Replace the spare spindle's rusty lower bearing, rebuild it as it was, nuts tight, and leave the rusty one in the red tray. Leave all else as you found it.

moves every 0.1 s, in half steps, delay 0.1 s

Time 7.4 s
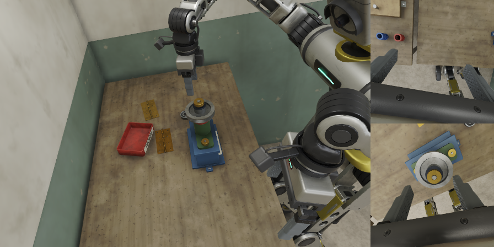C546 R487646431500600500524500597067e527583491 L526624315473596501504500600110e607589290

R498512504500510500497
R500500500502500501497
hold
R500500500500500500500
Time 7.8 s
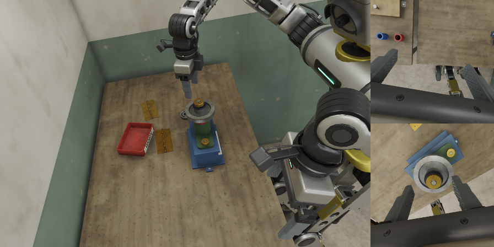C546 R487647431500600500528500596064e526585491 L526623315472596501504500600110e607589290

hold
hold
hold
R506504497500500500496
R513514493500500500483
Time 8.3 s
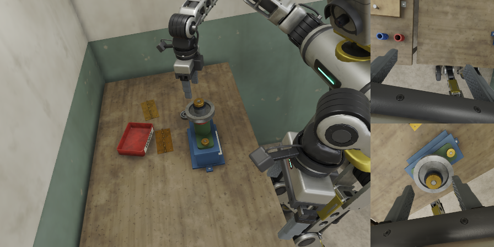C546 R487648431500600500529500596063e526585491 L526623315473596501504500600110e607589290

R517540493
R519564494500498500497
R514564496
R507548499
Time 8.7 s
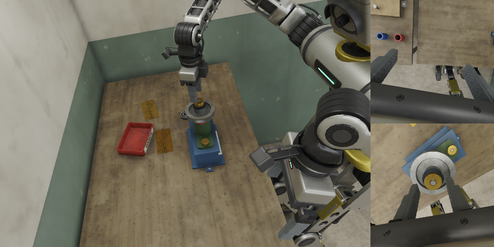C546 R490657430500600500528500596044e524587491 L526623315473596501504500600110e607589290

R503526499
R500510500
hold
hold
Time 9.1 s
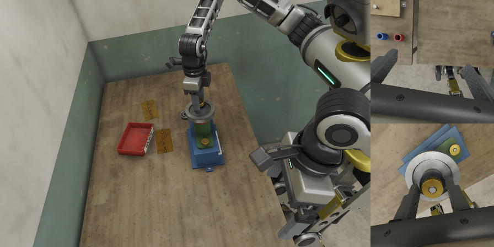C546 R491662430500600500528500596044e523589491 L526623315473596501504500600110e607589290

R500498500500500500460
R500498500500500500460
R500500500500500500469
hold
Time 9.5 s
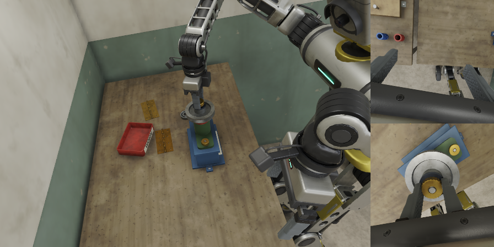C546 R491662430500600500528500596031e523589491 L526623315473596501504500600110e607589290

R500500500500492500500
R500500500500452500500
R500498500500406500500
R500498500500382500500
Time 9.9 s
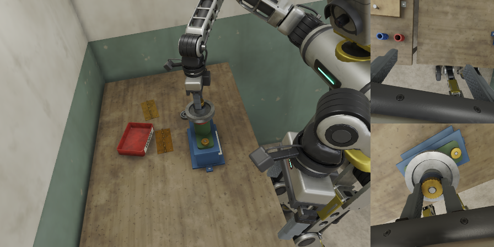C546 R491662430500600500494500600031e522591493 L526624315473596501504500600110e607589290

R500498500500378500500
R500498500500378500500
R500498500500378500500e495518506
R500498500500378500500
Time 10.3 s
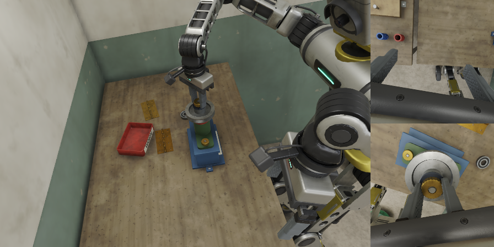C546 R491662430500600500419500558031e521596495 L526624315473596501504500600110e607589290

R500498500500378500500
R500498500500378500500e494516503
R500498500500380500500
R500498500500380500500
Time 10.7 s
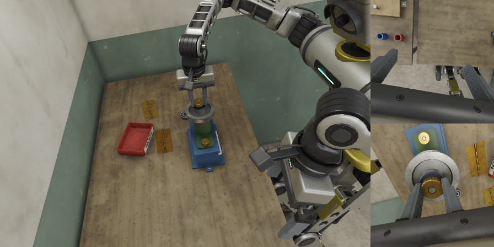C546 R491662430500600500403500474031e519600496 L526623315473596501504500600110e607589290

R500498500500378500500e496514503
R500498500500378500500
R500498500500378500500
R500498500500378500500e496512503
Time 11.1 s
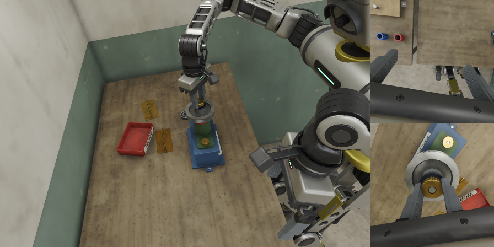C546 R491662430500600500449500414031e519603496 L526624315473596501504500600110e607589290

R500498500500378500500
R500498500500378500500
R500498500500378500500e497510501
R500498500500378500500
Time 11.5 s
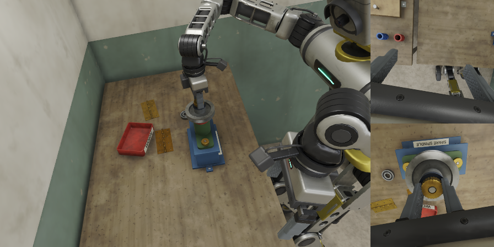C546 R491662430500600500535500406031e518606497 L526623315473596501504500600110e607589290

R500498500500386500500
R500498500500428500500
R500498500500472500500
hold
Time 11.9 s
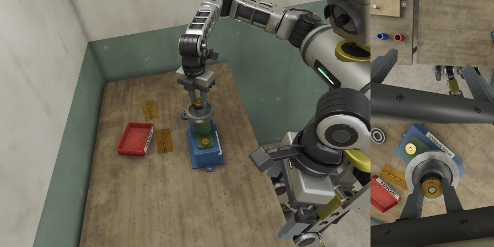C546 R491662430500600500585500447031e517608497 L526623315473596501504500600110e607589290

hold
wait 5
R500496500500500500513
hold
hold
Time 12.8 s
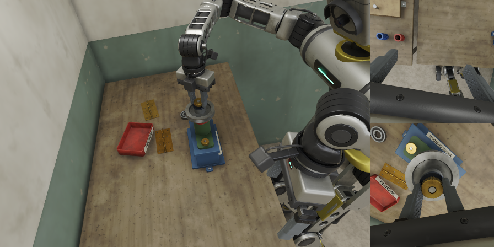C546 R491661430500600500585500447044e517608497 L526623315473596501504500600110e607589290

hold
R500502500500526500500e503490499
R500502500500570500500
R500500500500602500500
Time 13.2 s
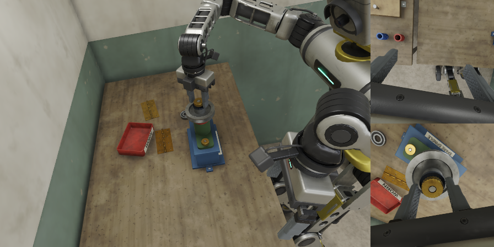C546 R491661430500600500571500429044e518607497 L526624315473596501504500600110e607589290

R500500500500612500500
R500500500500614500500e504486500
R500500500500614500500
R500500500500614500500
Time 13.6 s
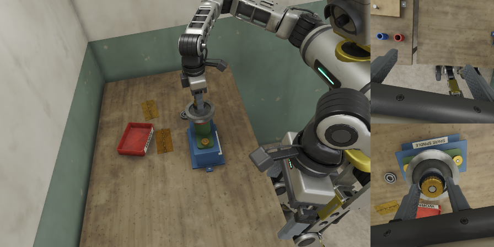C546 R491661430500600500496500400044e518604496 L526623315473596501504500600110e607589290

R500500500500614500500e504486497
R500500500498614499500
R501500498500614500500
R500500500500614500500e506482497
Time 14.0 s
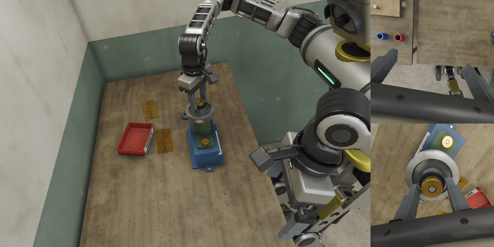C546 R491661430500600500423500436044e519602496 L526623315473596501504500600110e607589290

R500500500500614500500
R502500501500614500500
R500500500500614500500
R500500500500614500500e505480494
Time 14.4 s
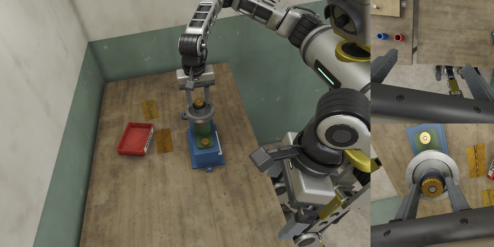C546 R491662430500600500401500513044e520599495 L526623315473596501504500600110e607589290

R500500500500616500500
R500500500500614500500
R500500500500614500500e508480493
R500500500500614500500
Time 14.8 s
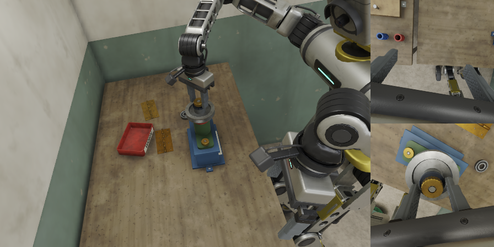C546 R491662430500600500444500583044e521594494 L526624315473596501504500600110e607589290

R500498500500614500500
R500500500500614500500e507478490
R500500500501614498500
R500500500500614500500e505488496
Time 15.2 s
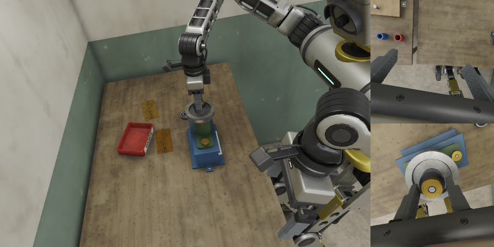C546 R491662430500600500513500599044e523591493 L526623315473596501504500600110e607589290

R500500500500614500500
R500500500500614500500e501498498
R500500500500614500500e498502499
R500500500501594498500
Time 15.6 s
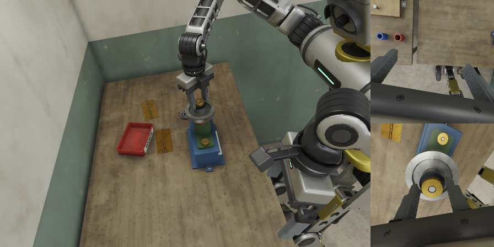C546 R491661430500600500588500548044e523589492 L526624315473596501504500600110e607589290

R500500500500558500500
R500500500500526500460
R500500500500508500460
R500500500500500500460
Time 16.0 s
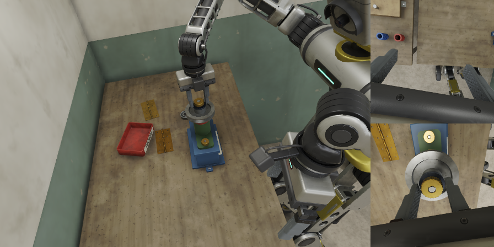C546 R491661430500600500598500522031e524588491 L526623315473596501504500600110e607589290

R500500500500498500490
R500500500500474500490
R500500500500430500490
R500500500500398500500
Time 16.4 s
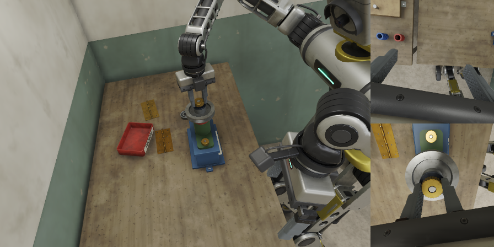C546 R491661430500600500590500544031e523590492 L526623315473596501504500600110e607589290

R500500500500386500500
R500500500500384500500
R500500500500384500500e495516506
R500500500500384500500
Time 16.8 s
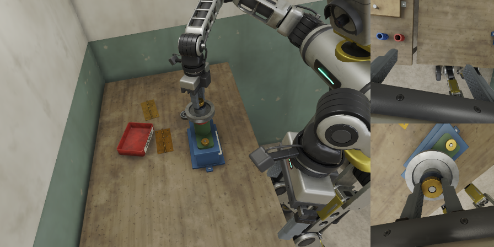C546 R491661430500600500527500596031e521595494 L526623315473596501504500600110e607589290

R500500500500384500500
R500500500500384500500
R500500500500384500500e495514504
R500500500500384500500
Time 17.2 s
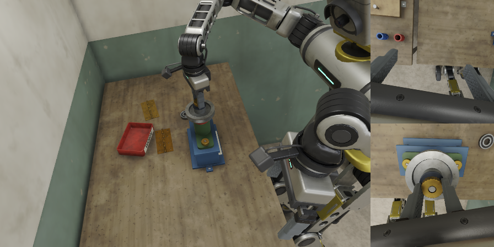C546 R491661430500600500446500584031e520598495 L526623315473596501504500600110e607589290

R500500500500384500500
R500500500498384499500
R500500500498384499500e497512505
R500500500498384499500
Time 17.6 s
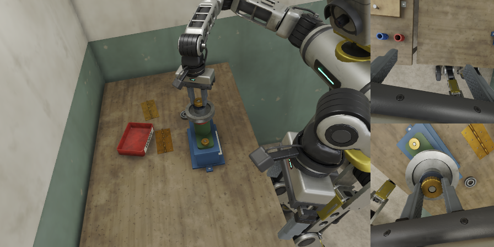C546 R491661430500600500401500515031e519602496 L526623315473596501504500600110e607589290

R500500500498384499500
R500500500498384499500
R500500500498384499500e498510504
R500498500500384500500
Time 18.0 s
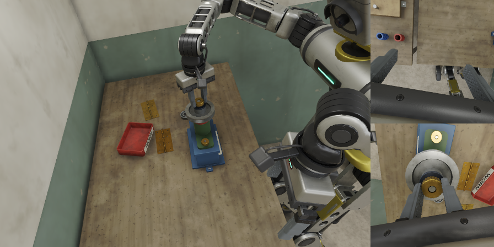C546 R491661430500600500423500436031e518605497 L526623315473596501504500600110e607589290

R500498500500384500500
R500498500498384499500
R500500500500384500500e497512501
R500500500500384500500
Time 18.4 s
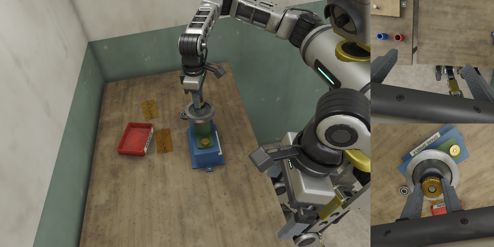C546 R491661430500600500497500400031e517607497 L526624315473596501504500600110e607589290

R500500500500384500500
R500500500500384500500e499506502
R500500500500384500500
R500500500500410500500
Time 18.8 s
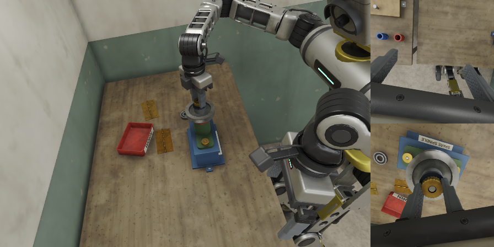C546 R491661430500600500573500431031e517609497 L526623315473596501504500600110e607589290

R500500500500454500500
hold
hold
hold
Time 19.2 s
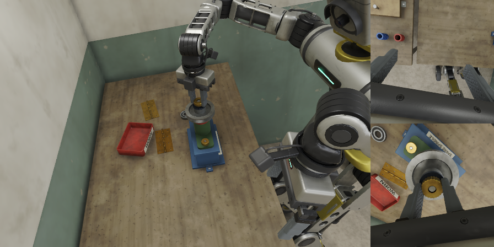C546 R491661430500600500585500447031e517610497 L526623315473596501504500600110e607589290

hold
hold
hold
R500502500
hold
hold
R500502500500500500513
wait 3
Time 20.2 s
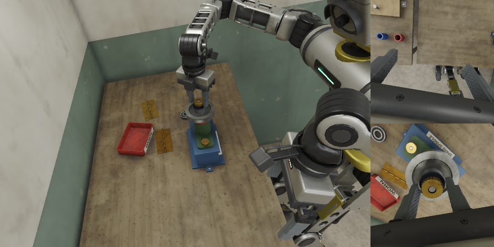C546 R491661430500600500585500447044e517610497 L526624315473596501504500600110e607589290

R500498500500526500500
R500500500500570500500
R500500500500602500500e503488499
R500500500500612500500
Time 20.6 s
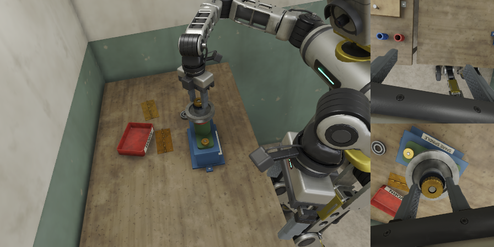C546 R491661430500600500555500417044e517609497 L526623315473596501504500600110e607589290

R500498500500614500500
R500500500498614499500e504486500
R500500500498614499500
R500500500500614500500
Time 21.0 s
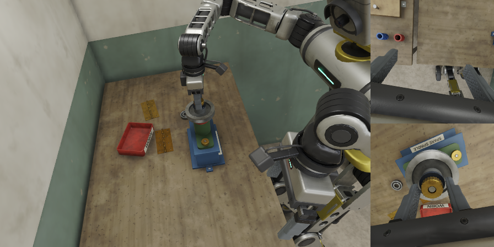C546 R491661430500600500486500401044e517607497 L526624315473596501504500600110e607589290

R500500500500614500500
R500500500500614500500e504484497
R500500500501614498500
R500498500500614500500
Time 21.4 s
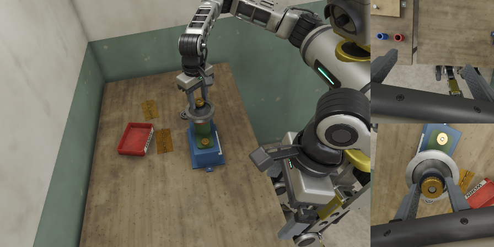C546 R491661430500600500412500453044e518604496 L526623315473596501504500600110e607589290

R500500500500614500500
R500500500500614500500e505484498
R500500500500614500500
R500500500500614500500
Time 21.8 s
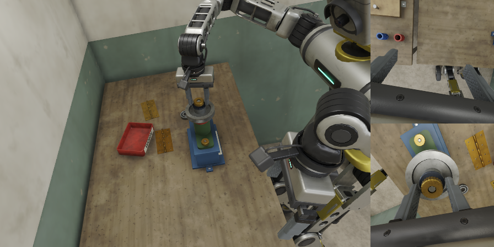C546 R491661430500600500406500534044e519601496 L526624315473596501504500600110e607589290

R500500500500614500500e506482497
R500500500500616500500
R501500498500616500500
R502500501500614500500
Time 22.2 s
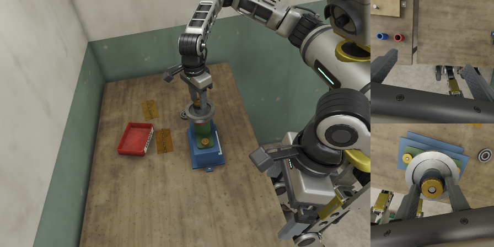C546 R491661430500600500463500593044e520598495 L526623315473596501504500600110e607589290

R500500500500614500500e505480494
R500500500500614500500
R500500500501614498500
R500500500501614498500e507478490
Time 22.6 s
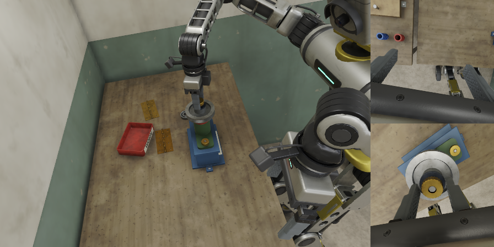C546 R491661430500600500543500590044e521594494 L526623315473596501504500600110e607589290

R498500499500614500500
R500500500500614500500
R502500501500594500500
R500498500500556500500
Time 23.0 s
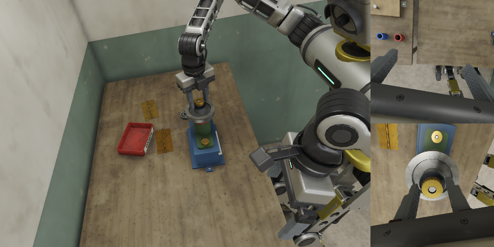C546 R491661430500600500594500533044e523590492 L526623315473596501504500600110e607589290

R500500500500524500460
R500500500500508500460
R500500500500502500465
hold
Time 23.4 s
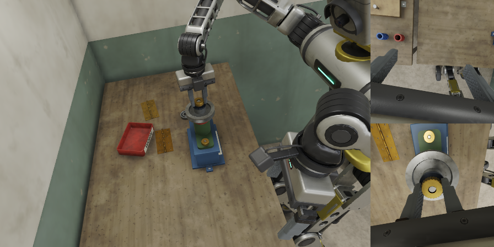C546 R491661430500600500597500522031e523589492 L526624315473596501504500600110e607589290

R500500500500474500500
R500500500500430500500e496510503
R500500500500396500500
R500500500500386500500
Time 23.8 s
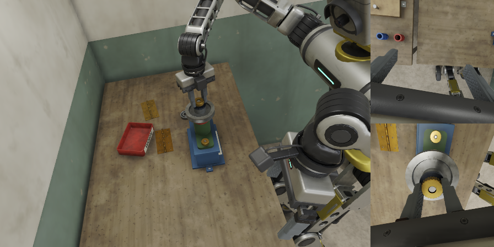C546 R491661430500600500585500553031e523590493 L526624315473596501504500600110e607589290

R500500500500384500500
R500500500500384500500e495516506
R500500500500384500500
R500500500500384500500
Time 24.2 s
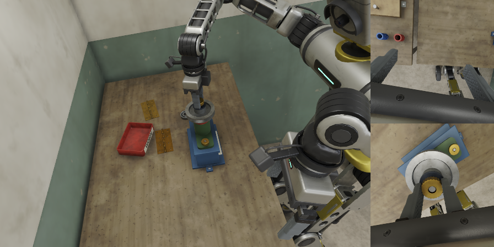C546 R491661430500600500506500600031e521596494 L526623315473596501504500600110e607589290

R500500500500384500500
R500500500499384502500e495514504
R500500500498384499500
R500500500500384500500
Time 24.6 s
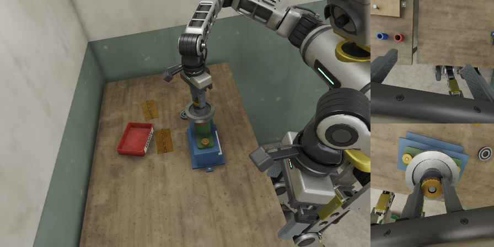C546 R491661430500600500430500571031e520599495 L526623315473596501504500600110e607589290

R500500500498384499500
R500500500498384499500e497512505
R500500500498384499500
R500500500498384499500
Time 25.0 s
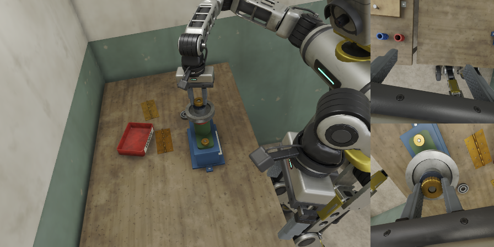C546 R491661430500600500400500494031e519602496 L526623315473596501504500600110e607589290

R500500500498384499500
R500500500498384499500e498512504
R500500500498384499500
R500500500498384499500
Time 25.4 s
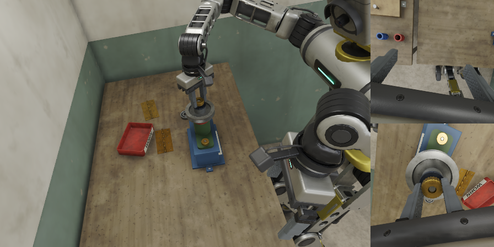C546 R491661430500600500438500421031e518606497 L526624315473596501504500600110e607589290

R500500500498384499500e497510501
R500500500500384500500
R500500500500384500500
R500500500500384500500
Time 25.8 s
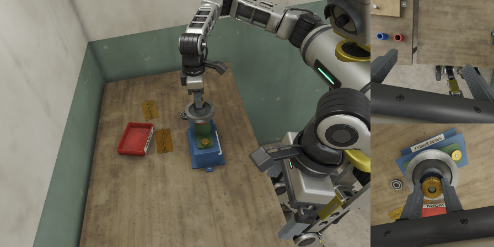C546 R491661430500600500518500402031e517608497 L526623315473596501504500600110e607589290

R500500500500384500500e498506499
R500500500500384500500
R500500500500410500500
R500500500500454500500
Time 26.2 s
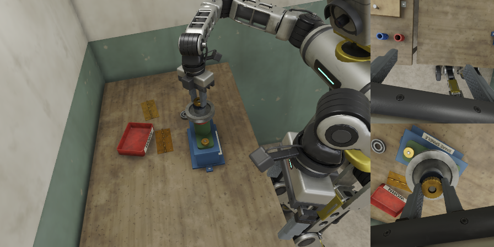C546 R491661430500600500582500442031e517610497 L526623315473596501504500600110e607589290

hold
hold
R500500500500500500513
hold
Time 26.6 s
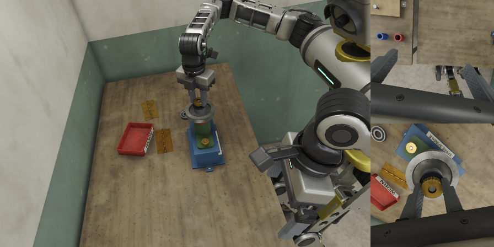C546 R491661430500600500585500447040e517610497 L526623315473596501504500600110e607589290

hold
hold
R500500500500508500500
R500500500500548500500
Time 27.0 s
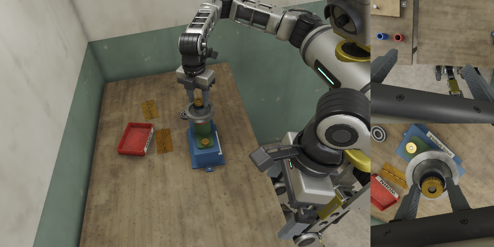C546 R491661430500600500584500446044e517610497 L526623315473596501504500600110e607589290

R500500500501590498500
R500500500501610498500e503486499
R500500500500614500500
R500500500500616500500
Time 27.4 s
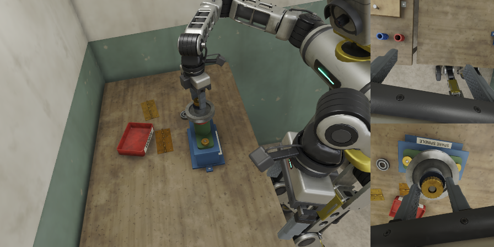C546 R491661430500600500527500404044e517608497 L526623315473596501504500600110e607589290

R500500500500616500500
R500500500500616500500e504486500
R500500500500616500500
R500498500500616500500
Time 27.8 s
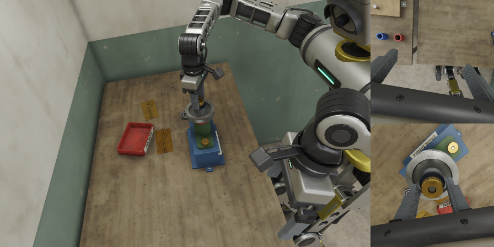C546 R491661430500600500445500416044e518606497 L526624315473596501504500600110e607589290

R500500500500616500500e505484498
R500500500500616500500
R500500500500614500500
R501500498500614500500
